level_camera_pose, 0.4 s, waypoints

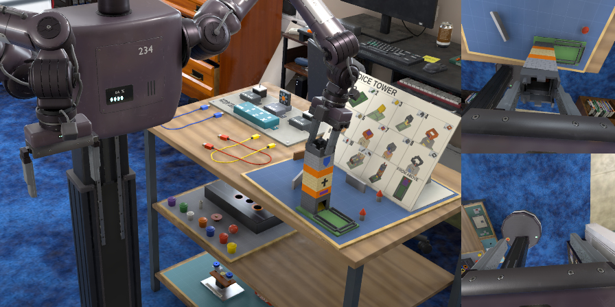R -297 650 1081, 0 100 0, -85 0 -53, 110. L 262 842 1615, -21 97 -9, 61 6 -79, 57. Base. Camera 1861, 1 48 88, 100 -2 0
R426663520500600500415500447110 L565710654479597491561506421057 B500500500

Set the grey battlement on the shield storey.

L565711654483598487561500421054
